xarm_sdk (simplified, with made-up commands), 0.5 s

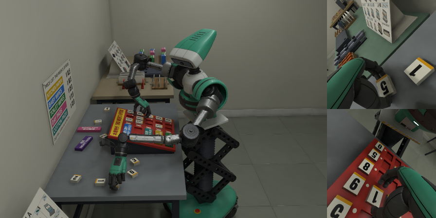R 378 -108 112, 24 -8 -97, -91 33 -25, 51, tips 15 14 124, 24 80 125, 6 80 125, -10 42 58, -21 40 53. L 657 406 19, -1 0 -100, -53 -84 0, 44, tips 15 -16 124, 24 -75 126, 6 -75 126, -10 -40 66, -21 -39 59. Base. Camera 866 1667 967, -31 -86 -41, -94 35 -2
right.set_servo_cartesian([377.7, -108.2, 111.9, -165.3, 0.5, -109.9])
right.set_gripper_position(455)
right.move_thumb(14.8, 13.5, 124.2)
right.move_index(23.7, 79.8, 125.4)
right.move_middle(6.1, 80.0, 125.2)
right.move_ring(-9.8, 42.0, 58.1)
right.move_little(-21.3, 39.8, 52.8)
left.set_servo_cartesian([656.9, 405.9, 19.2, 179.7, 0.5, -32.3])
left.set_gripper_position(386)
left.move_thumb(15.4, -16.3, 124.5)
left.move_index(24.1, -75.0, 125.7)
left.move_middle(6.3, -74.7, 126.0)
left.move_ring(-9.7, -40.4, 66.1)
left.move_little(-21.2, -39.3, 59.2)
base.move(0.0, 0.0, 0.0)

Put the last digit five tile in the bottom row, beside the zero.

right.set_servo_cartesian([393.4, -163.4, 141.0, -167.3, 3.1, -122.1])
right.set_gripper_position(507)
right.move_thumb(14.8, 10.5, 124.2)
right.move_index(23.6, 82.8, 125.4)
right.move_middle(6.1, 83.0, 125.2)
right.move_ring(-9.8, 39.3, 64.3)
right.move_little(-20.7, 39.6, 58.7)
left.set_servo_cartesian([656.7, 405.2, 27.2, 179.7, 0.6, -32.3])
left.set_gripper_position(230)
left.move_thumb(16.2, -37.1, 120.1)
left.move_index(22.7, -64.7, 123.3)
left.move_middle(6.3, -64.6, 122.1)
left.move_ring(-9.7, -40.4, 61.5)
left.move_little(-20.3, -39.3, 56.0)
base.move(0.0, -0.2, 0.0)
